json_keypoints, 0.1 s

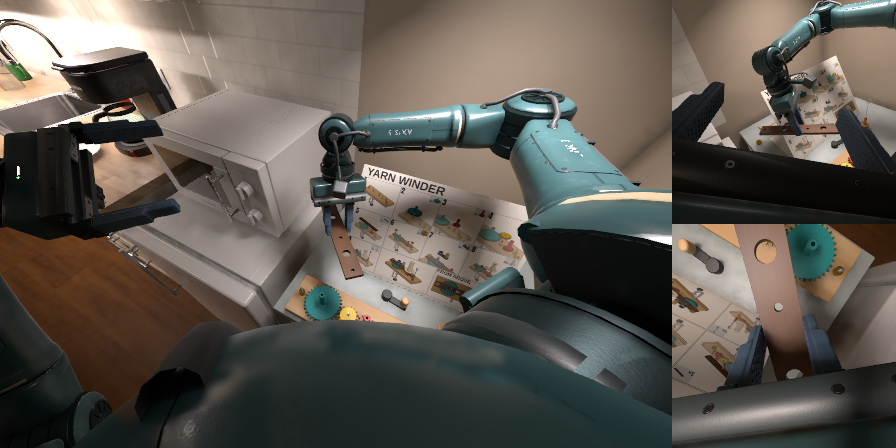R 397 -197 1023, -25 12 -96, 22 97 7, 37. L 413 51 1260, -2 -100 -7, -92 4 -38, 110. Base. Head -28 49. Camera 98 -36 1421, 59 -31 -75, -46 -89 0
{"right": {"points": [427.5, -211.8, 1138.1, 390.9, -224.7, 1021.1, 403.2, -169.5, 1024.8]}, "left": {"points": [415.2, 170.7, 1268.2, 352.7, 53.9, 1235.3, 473.0, 48.1, 1284.4]}, "base": [0.0, 0.0, 0.000], "head": [-0.480, 0.849]}

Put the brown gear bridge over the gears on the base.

{"right": {"points": [403.6, -190.6, 1119.7, 371.3, -206.0, 1002.8, 374.2, -159.3, 1005.2]}, "left": {"points": [415.3, 170.7, 1268.1, 352.9, 53.9, 1235.2, 473.1, 48.2, 1284.3]}, "base": [-0.1, 0.1, 0.000]}
